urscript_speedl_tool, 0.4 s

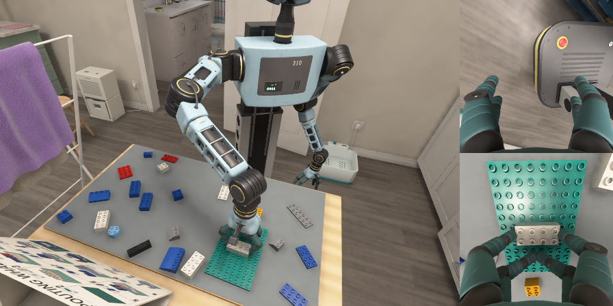R 51 640 400, -1 100 -1, -93 0 37, 56, tips 18 -34 130, 19 38 131, -19 5 124, -19 -5 124. L 462 1031 1003, -17 98 -4, -96 -18 -20, 112, tips 19 66 131, 19 -66 131, -19 -66 131, -19 66 131. Base. Camera 1499, 2 62 78, 100 -3 0

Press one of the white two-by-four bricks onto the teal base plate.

speedl(in_tool([-0.001, 0.001, 0.007, 0.00, 0.00, 0.00]), a=5) # right
rq_move(160) # right
set_thumb([0.000, 0.000, 0.000]) # right
set_index([0.000, 0.000, 0.000]) # right
set_middle([0.000, 0.000, 0.000]) # right
set_ring([0.000, 0.000, 0.000]) # right
speedl(in_tool([-0.001, -0.001, 0.000, 0.00, 0.00, 0.00]), a=5) # left
rq_move(0) # left
set_thumb([0.000, 0.000, 0.000]) # left
set_index([0.000, 0.000, 0.000]) # left
set_middle([0.000, 0.000, 0.000]) # left
set_ring([0.000, 0.000, 0.000]) # left
set_base([0.000, 0.000, 0.000])
